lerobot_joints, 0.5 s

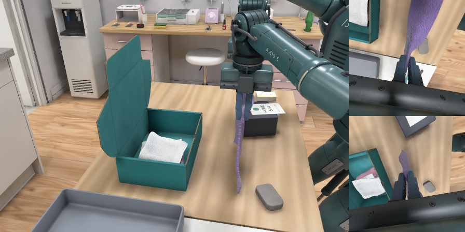R joints 114 1 -98 92 -66 82 -3, 367 83 1039, 0 0 -100, -100 0 0, 7. L joints 98 67 -81 121 101 -103 -34, 368 279 1036, 0 1 -100, -100 0 0, 7. Torso joints 380. Base. Camera 371 948 1411, 21 -84 -50, -97 -22 -3
{"right_j1.pos": 114.3, "right_j2.pos": 0.9, "right_j3.pos": -98.4, "right_j4.pos": 91.7, "right_j5.pos": -65.8, "right_j6.pos": 82.0, "right_j7.pos": -2.7, "right_grip.pos": 6, "left_j1.pos": 97.6, "left_j2.pos": 67.3, "left_j3.pos": -80.5, "left_j4.pos": 121.5, "left_j5.pos": 100.8, "left_j6.pos": -102.6, "left_j7.pos": -34.4, "left_grip.pos": 6, "t1.pos": 379.8, "forward.pos": 0.0, "left.pos": 0.0, "turn_left.pos": 0.0}

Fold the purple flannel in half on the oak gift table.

{"right_j1.pos": 110.3, "right_j2.pos": 0.1, "right_j3.pos": -101.8, "right_j4.pos": 88.1, "right_j5.pos": -69.2, "right_j6.pos": 79.5, "right_j7.pos": -6.0, "right_grip.pos": 7, "left_j1.pos": 95.5, "left_j2.pos": 65.4, "left_j3.pos": -85.7, "left_j4.pos": 117.6, "left_j5.pos": 95.9, "left_j6.pos": -97.2, "left_j7.pos": -37.2, "left_grip.pos": 7, "t1.pos": 380.0, "forward.pos": -0.1, "left.pos": 0.0, "turn_left.pos": 0.0}
